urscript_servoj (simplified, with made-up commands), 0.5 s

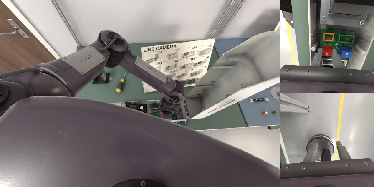R joints 67 135 -103 120 -57 0 -47, 108 -540 1054, 0 0 -100, -87 -50 0, 50. L joints 69 1 -117 86 -62 -19 109, 321 -44 891, 0 0 -100, 91 40 0, 25. Torso joints 920. Base. Head 20 66. Camera 107 17 1608, 38 14 -91, 34 -94 0
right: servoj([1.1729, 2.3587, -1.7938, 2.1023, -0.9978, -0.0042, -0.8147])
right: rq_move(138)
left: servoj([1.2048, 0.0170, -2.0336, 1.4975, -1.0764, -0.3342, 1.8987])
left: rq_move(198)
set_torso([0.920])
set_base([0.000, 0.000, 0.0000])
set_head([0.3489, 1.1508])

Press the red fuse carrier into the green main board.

right: servoj([1.1728, 2.3560, -1.7903, 2.1009, -1.0013, -0.0027, -0.8125])
left: servoj([1.1928, 0.0139, -2.0402, 1.4783, -1.0632, -0.3366, 1.8846])
left: rq_move(218)
set_base([0.000, 0.000, 0.0001])
